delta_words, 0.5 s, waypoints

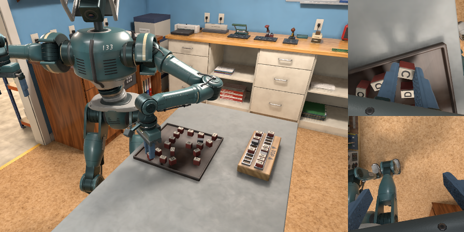R -660 413 916, 0 100 0, -100 0 9, 110. L -97 589 743, 0 100 1, -54 0 84, 23. Base. Camera 1488, 0 50 87, 100 1 0

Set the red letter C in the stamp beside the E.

R right 0 L right 25 up 57 away 1 ccw 2 close 8 B500500500
